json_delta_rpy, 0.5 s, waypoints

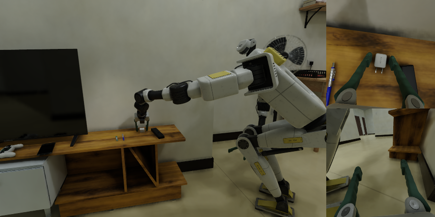R 311 -137 223, 32 94 -12, 95 -31 8, 124. L 899 338 491, 38 -41 -83, -74 -68 0, 55. Camera -11 1404 988, 54 -81 -24, -83 -55 -3

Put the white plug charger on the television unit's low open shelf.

{"right": {"position": {"x": 0.1, "y": 0.0, "z": -0.3}, "rotation": {"roll": 0.1, "pitch": 0.1, "yaw": 0.0}}, "left": {"position": {"x": 0.4, "y": -0.4, "z": 0.2}, "rotation": {"roll": 0.0, "pitch": 0.0, "yaw": 0.4}, "grip": 0.21}}
